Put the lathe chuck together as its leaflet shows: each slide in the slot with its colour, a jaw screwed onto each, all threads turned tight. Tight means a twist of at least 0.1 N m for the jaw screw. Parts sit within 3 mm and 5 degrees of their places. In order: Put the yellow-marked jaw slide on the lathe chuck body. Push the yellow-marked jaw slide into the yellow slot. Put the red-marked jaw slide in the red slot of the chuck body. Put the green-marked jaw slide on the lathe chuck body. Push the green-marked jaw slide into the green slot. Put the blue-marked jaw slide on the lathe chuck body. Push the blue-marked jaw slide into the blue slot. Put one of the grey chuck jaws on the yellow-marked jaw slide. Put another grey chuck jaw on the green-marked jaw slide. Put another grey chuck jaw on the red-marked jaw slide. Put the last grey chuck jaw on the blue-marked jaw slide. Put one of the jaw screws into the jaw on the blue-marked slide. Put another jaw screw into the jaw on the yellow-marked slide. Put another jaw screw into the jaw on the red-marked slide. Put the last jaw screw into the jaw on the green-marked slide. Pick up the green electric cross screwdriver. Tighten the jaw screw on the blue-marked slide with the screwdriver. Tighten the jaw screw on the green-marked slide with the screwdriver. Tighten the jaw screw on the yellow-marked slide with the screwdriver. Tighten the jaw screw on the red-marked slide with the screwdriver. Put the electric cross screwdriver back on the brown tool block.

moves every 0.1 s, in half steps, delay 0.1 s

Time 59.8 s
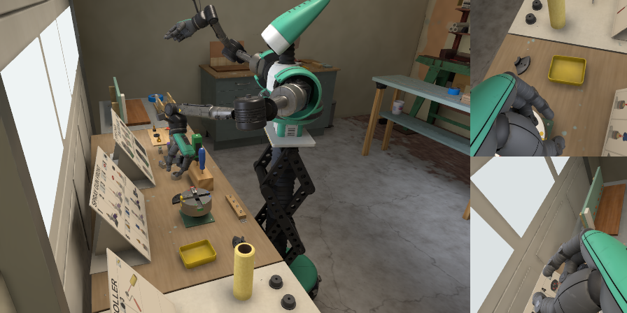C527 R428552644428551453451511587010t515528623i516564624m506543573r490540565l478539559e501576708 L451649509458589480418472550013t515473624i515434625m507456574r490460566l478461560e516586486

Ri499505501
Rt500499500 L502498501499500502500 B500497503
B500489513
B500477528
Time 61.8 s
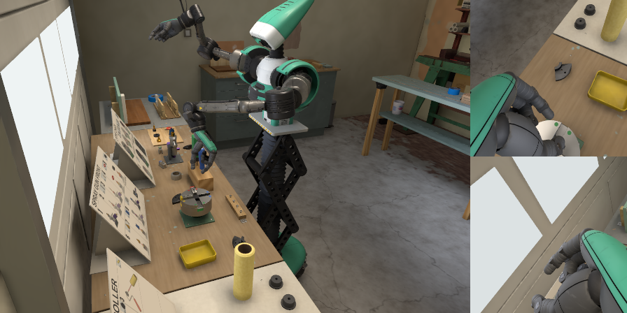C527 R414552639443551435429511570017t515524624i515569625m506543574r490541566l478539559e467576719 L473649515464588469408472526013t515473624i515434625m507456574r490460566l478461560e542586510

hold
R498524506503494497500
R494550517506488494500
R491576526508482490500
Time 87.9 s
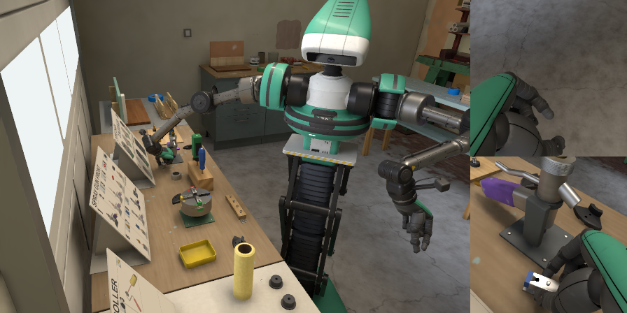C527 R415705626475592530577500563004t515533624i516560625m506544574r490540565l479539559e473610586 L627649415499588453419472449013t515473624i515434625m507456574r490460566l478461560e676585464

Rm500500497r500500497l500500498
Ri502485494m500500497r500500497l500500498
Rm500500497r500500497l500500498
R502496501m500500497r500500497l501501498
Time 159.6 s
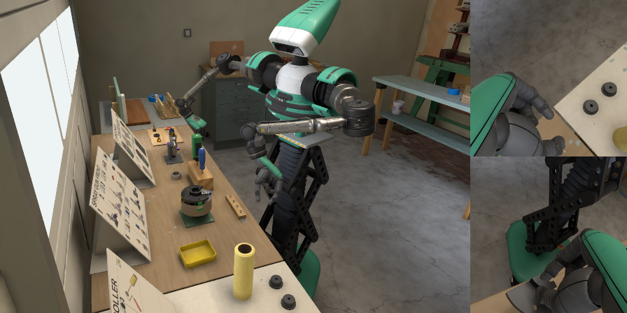C527 R464684670507598519592501462000t515536624i516555626m507545563r490542557l478541552e493592702 L529649467474588460404472499013t515473624i515434625m507456574r490460566l478461560e597586482

R580444452501432498500
R579448445501434498500
R575454437501434498500
R568462426501434496500
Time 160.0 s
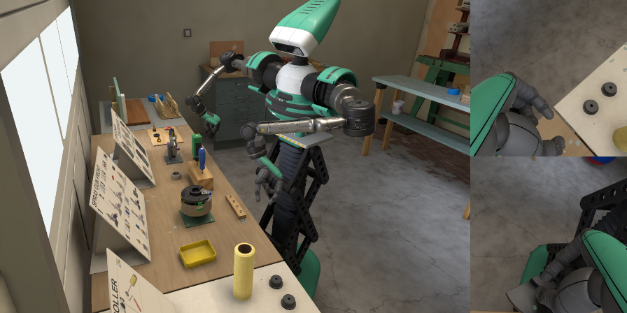C527 R480673660497598520600501509000t515536624i516555626m507545563r490542556l478542551e498590705 L529649467474588460404472499013t515473624i515434625m507456574r490460566l478461560e597586482

R559468417501434496500
R549476409501434498500
R541484406500434500500e410518412
R532492401500434500500
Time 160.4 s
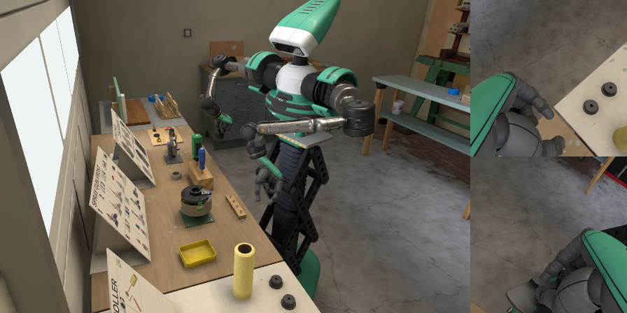C527 R491667643488598517584501554000t515536624i516555626m507545563r490542556l478542551e487592697 L529649467474588460404472499013t515473624i515434625m507456574r490460566l478461560e597586482

R527494399501434498500
R527498397499434497500
R525498398498434499500e446512352
R523498398498434499500e458482341
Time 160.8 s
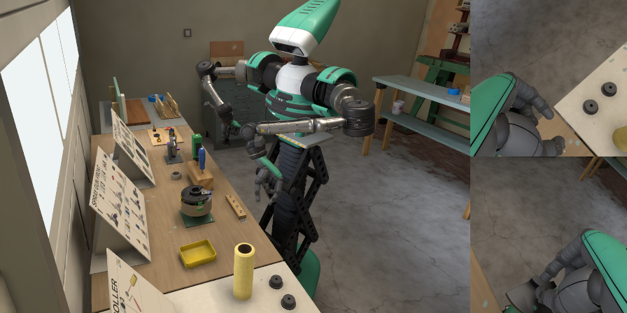C527 R497667622482598510549500587000t515536624i516555626m507545563r490542556l478542551e469596670 L529649467474588460404472500013t515473624i515434625m507456574r490460566l478461560e597586482

R523498398498434499500e475460335
R523498398498434499500e497444334
R522496400500434500500e515452348
R522496400500434500500e532456361
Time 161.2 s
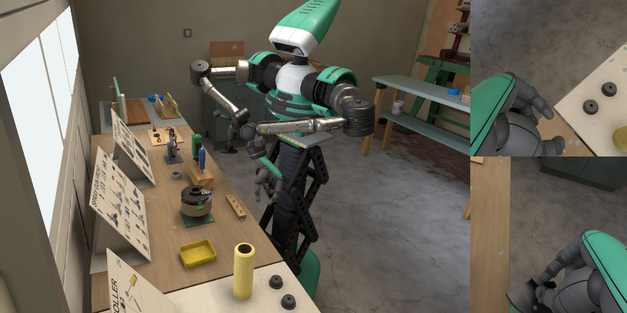C527 R501667601479598501504500600000t515536624i516555626m507545563r490542556l478542551e464590636 L529649467474588460404472499013t515473624i515434625m507456574r490460566l478461560e597586482

R522498400498434499500e539462382
R520498399498434499500e544472399
R520496401498434499500
R518496400498434499500
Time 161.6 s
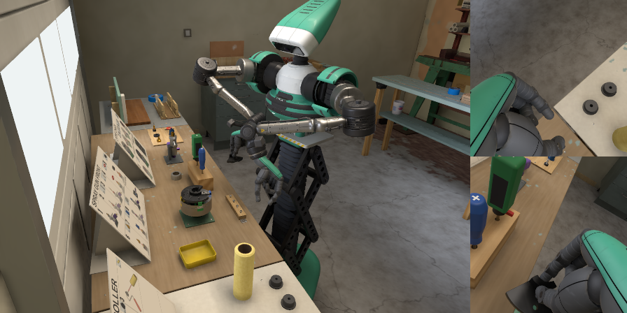C527 R506667579481598492457499590000t515536624i516555626m507545563r490542556l478542551e472583610 L529649467474588460404472499013t515473624i515434625m507456574r490460566l478461560e597586482

R515496397498434499500
R504498398497432501500
R491498399497432501500e519492477
R472496403498434499500
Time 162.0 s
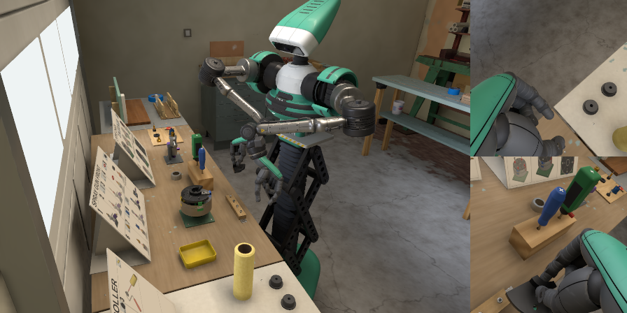C527 R508667558487598484420499560000t515536624i516555626m507545563r490542556l478542551e480580598 L529649467474588460404472499013t515473624i515434625m507456574r490460566l478461560e597586482

R453496410498434499500
R435496420498432499500e472500537
R420498432498432499500e453522562
R410498441498434499500t504513496r500501500e455512567
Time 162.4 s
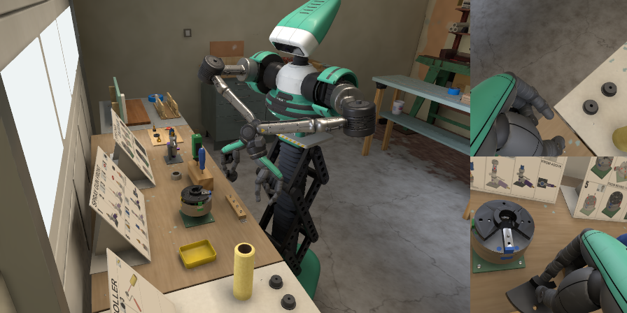C527 R499666539497598480401500516000t515536624i516555626m507545563r490542556l478542551e479579599 L529649467474588460404472500013t515473624i515434625m507456574r490460566l478461560e597586482

R408500449497436501500
R418506455497444501500
R433508462497452501500
R455522476498468499500
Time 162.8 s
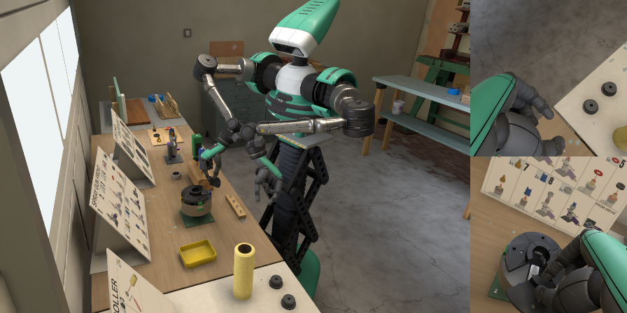C527 R482668528505598481403500474000t516536624i516555626m507545563r490543556l478542551e472579611 L529649467474588460404472500013t515473624i515434625m507456574r490460566l478461560e597587482

R472530488498484499500
R488522498
R495508502
R499500502498500499500
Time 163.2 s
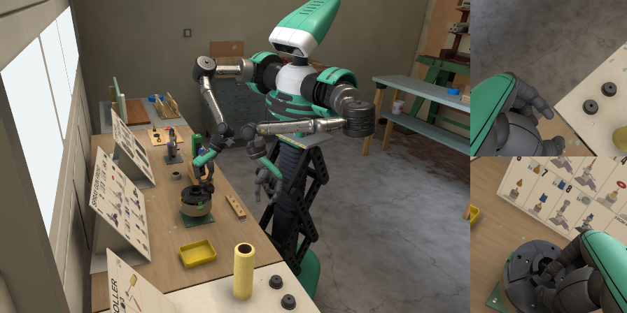C527 R478672525507598481407500463000t516536624i516555626m507545563r490543556l478542551e471582612 L529649467474588460404472500013t515473624i515434625m507456574r490460566l478461560e597587482

hold
hold
R496502501499502497500
R491506501498504495500
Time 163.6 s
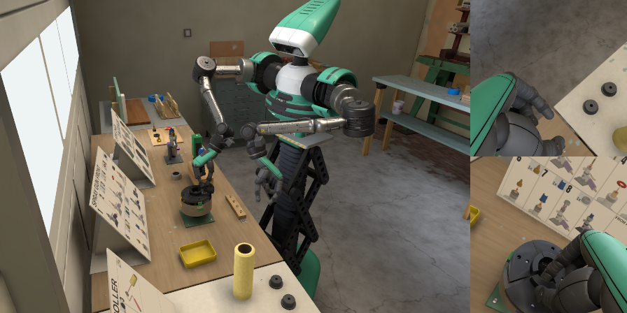C527 R478672525507598480407500463000t516536624i516555626m507545563r490543556l478542551e471582613 L529649467474588460404472500013t515473624i515434625m507456574r490460566l478461560e597586482

R489506502496506494500
R490506503496506494500
R491508501t501513496
R494512500499500497500
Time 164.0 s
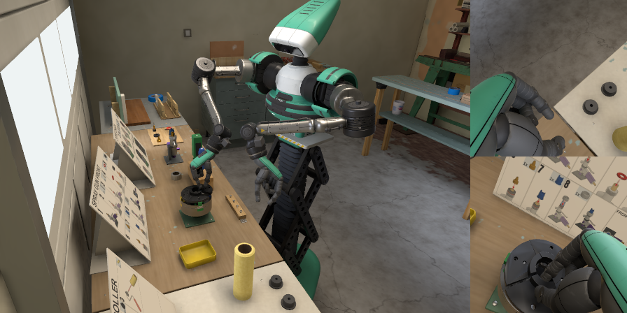C527 R476674526511597478406502466000t516536624i516555626m507545563r490543556l478542551e470584614 L529649467474588460404472500013t515473624i515434625m507456574r490460566l478461560e597586482

R494510498498498499500
R494504498497498503500
R494500498498498506500
R496502501498496506500
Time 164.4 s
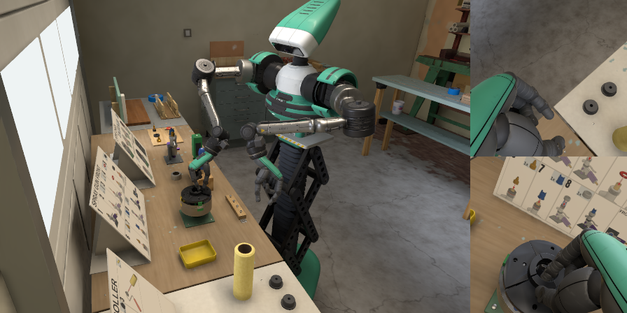C527 R474676525510597476406501465000t515536624i516555626m507545563r490543556l478542551e469585615 L529649467474588460404472500013t515473624i515434625m507456574r490460566l478461560e597586482

R498502499499488504500
R502502501499486502500
R502502501499504502500
R503504503500524500500
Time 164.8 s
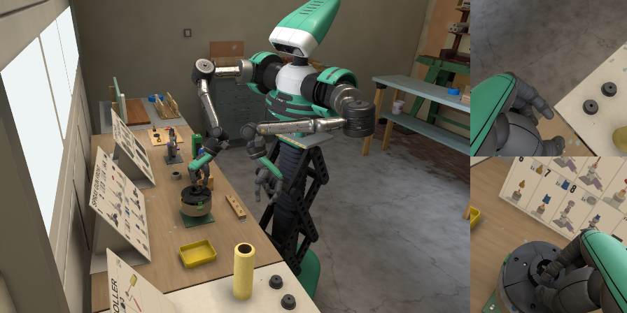C527 R474677525509597476409498459000t516536624i516555626m507545563r490543556l478542551e469585615 L529649467474588460404472500013t515473624i515434625m507456574r490460566l478461560e597586482

R501504503500514500500
R502504501499494502500
R500504500499488502500
hold
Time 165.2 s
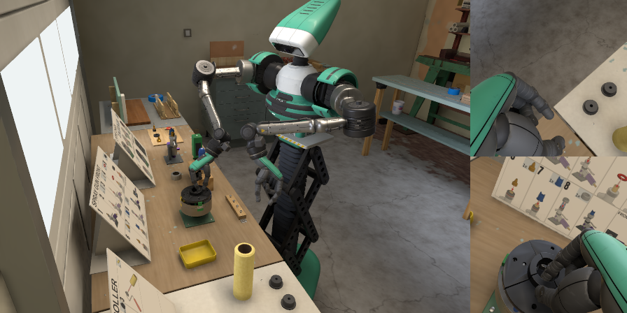C527 R474677525507597475407497464000t516536624i516556626m507545563r490543556l478542551e470587614 L529649467474588460404472499013t515473624i515434625m507456574r490460566l478461560e597586482

hold
hold
R500502500t501509497i502491497
R500498500t500503499i500497499
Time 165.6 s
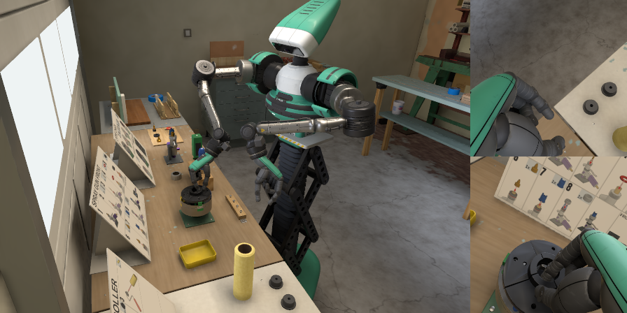C527 R474677525507597475407497463000t516536624i516555626m507545563r490543556l478542551e470587614 L529649467474588460404472500013t515473624i515434625m507456574r490460566l478461560e597586482

Rt500499500i500501500
R500496500t500499500i500501500
Rt500498500i500502500
Rt500498500i499502500
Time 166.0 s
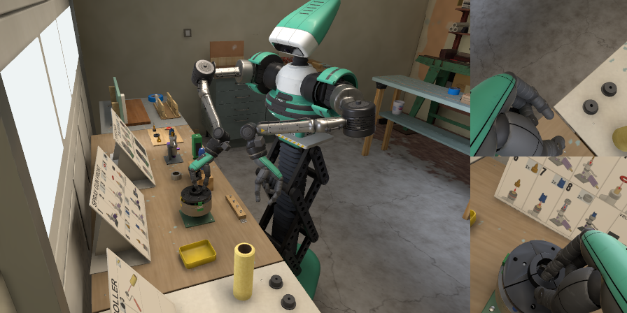C527 R474677525507597475407498463002t516534625i516557626m507545563r490543556l478542551e469586615 L529649467474588460404472500013t515473624i515434625m507456574r490460566l478461560e597587482

Rt500495500i499507500m500500502r500499501l500499501
Rt500497500i499505500r500500503
Rt500499500i500503499m500499507r500499504l501498505
Rm500497506l501499504
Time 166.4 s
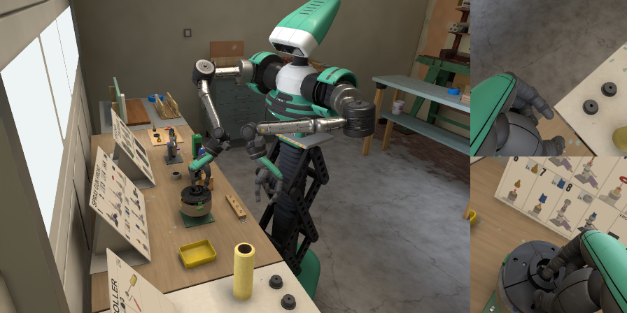C527 R474677525507597475407498463009t516530624i515563626m507545565r490542558l478540552e469586615 L529649467474588460404472500013t515473624i515434625m507456574r490460566l478461560e597586482

Rm499499506r500497504 Lt499504501i499494502
Rm499500505r500498504l501499503 Lt500516502i499481502
Rr500498503 Lt500529501i500473501
Rr500500502l500499502 Lt500532498i500472498
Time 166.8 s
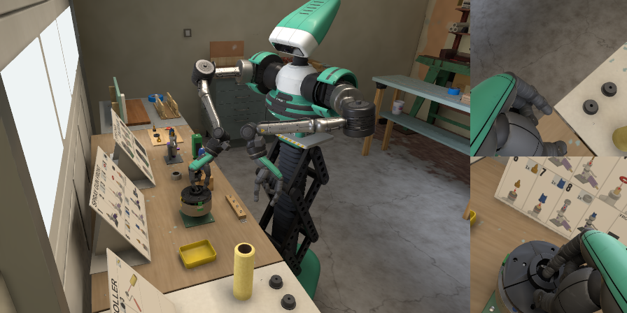C527 R474677525507597475407498463007t516531625i516563625m506543573r490540563l479539557e469586615 L529649467474588460404472500030t515483626i515420627m507456574r490460566l478461560e597586482

Rt499500500r500500502l500500501 Lt500523496i501479496
Rm500500501l500500501
Rr500501501l500501501 Li500496499
Li500499500
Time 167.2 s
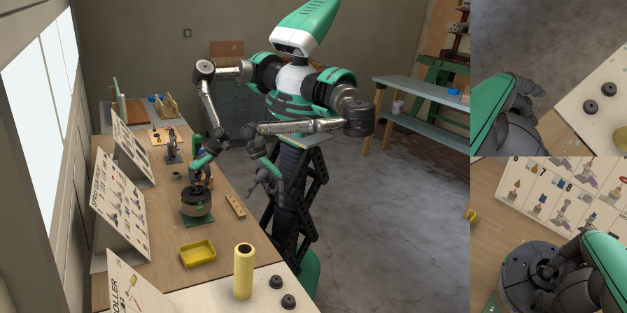C527 R474677525507597475407498463008t515531625i516563625m506543574r490540566l479538559e469586615 L529649467474588460404472500071t515511623i515395624m506456574r490460566l478461560e597586482

hold
R499496502 L499500504500498500500t500492502i500503501
R498476506498504499500 L493508519503488499500t500487502i500508502
R492452512494508498500 L486518540505476498500t500485500i500511502
R476438532487520495500 L477528560508464496500t500489496i500513499e446510509
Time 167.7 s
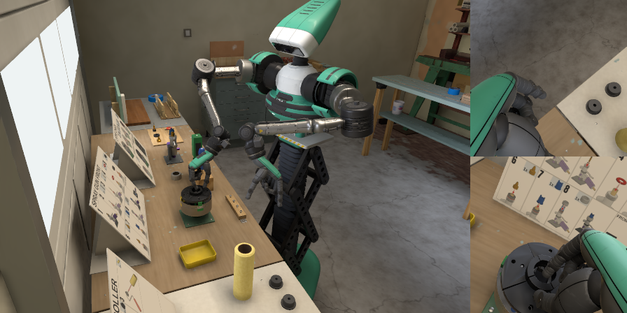C527 R474674526507596474406497465008t515531625i516563625m506543574r490540566l478539559e469585615 L529651469477589460404473494059t515502625i515400625m506456574r490460566l478461560e595587482

R462432555479532495500 L472536573512454496500t500491490i500511494e432502514
R449428573472542495500 L469542584514446496500t501489484i500510488e430508518
R441428583468548495500 L465546594515442499500t501491486i501511484e436526520
R439428589466550499500 L466548596515440499500t501489492i501510489e451538519
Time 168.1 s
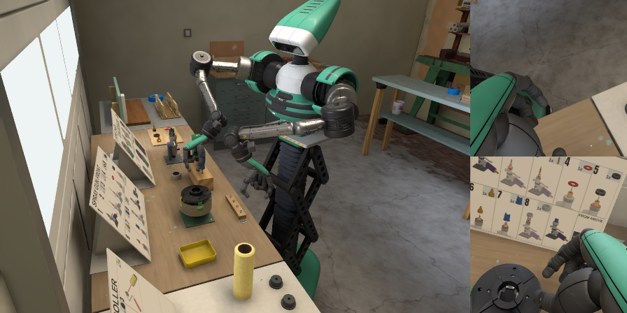C527 R465659537502591458401497489008t515531625i516563625m506543574r490540566l478539559e465579630 L523659485493592463411477460035t516487612i515418616m506456574r490460566l478461560e582588484

R440426587465550503500 L466548596516438501500t501490497i501510494e457540519
R441428585466550505500 L467550594518438504500t501489499i501509499
R441428583468548508500 L467548594517438506500t500492500i501511500
R447436579471546509500 L469550595516438508500i501505500
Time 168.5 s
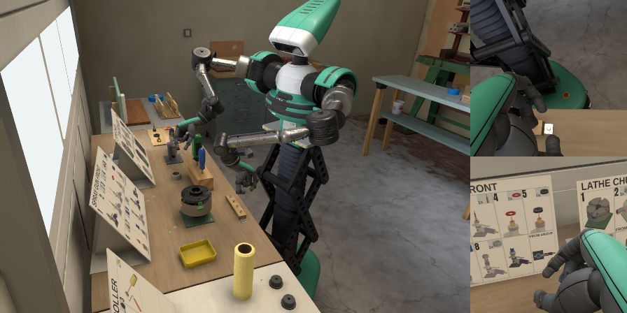C527 R451643554482577439403497525008t515531625i516563625m506543574r490540566l478539559e465578651 L517669505507596474438484423015t517474606i517431608m506456574r490460566l478461560e573597488

R452442570475542510500e513498555 L469550595516438510500t501497500i501504500
R459452556479534512500e510496537 L469550595515438512500t500505499i500502499
R468464542486526510500 L472550594514438513500t500502498i501506498m500500499r500500499l501500499
R481478523492516506500 L472546594511438517500t500499500i500501500m499500500r500500501l501500500
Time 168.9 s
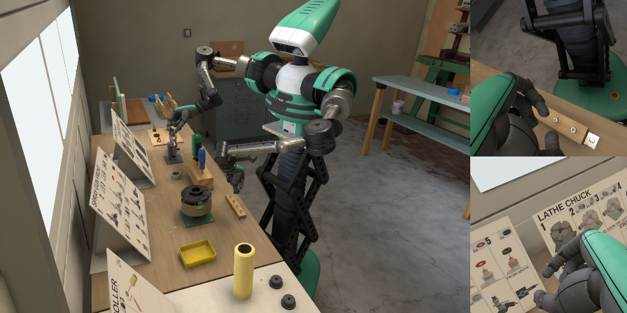C527 R441631567460564435413497550008t515531625i516563625m506543574r490540566l478539559e467579664 L510679526511599488478491403011t517473606i518437607m507456574r490460566l478461560e572606490

R494494511 L472548592511440517500m500500501
L475544584509446516500t500499501m500500501r500500501
R500500500 L479538573505452515500t500498499i500503499m500500499r500500499l500500499
L483528560504462514500t500498500i500499500m500501500r500500499l499500500
